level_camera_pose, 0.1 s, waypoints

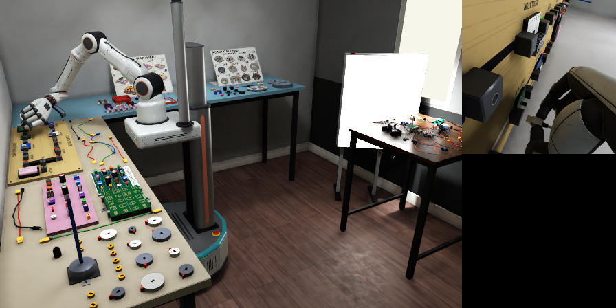R -1091 603 1823, -78 41 -47, 51 -3 -86, 1, tips 25 50 155, 26 81 157, 9 64 88, -14 61 79, -31 60 72. Base. Camera 1516, -1 39 92, 100 2 0
R227651706422541453551497414001t500500500i500500500m500500500r500500500l500500500 B500500500

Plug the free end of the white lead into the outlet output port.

R227651706422541453551497414000t502508497i502491495r500500499l501499501
